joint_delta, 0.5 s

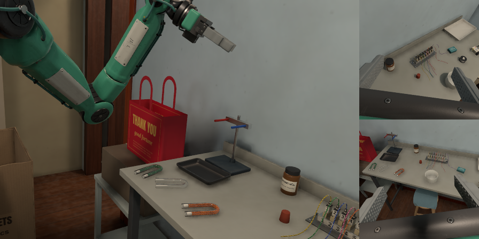R joints 68 50 -38 132 -87 60 0, 465 -74 1388, 30 86 -41, 95 -27 13, 110. L joints 1 51 47 127 -119 87 8, 478 559 1315, 88 5 -48, 6 -100 0, 110. Torso joints 786. Camera 573 -222 1322, -24 93 -26, 96 28 9

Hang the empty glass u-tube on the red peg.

R504500498498502500500500 L489485501504492493491500 T512
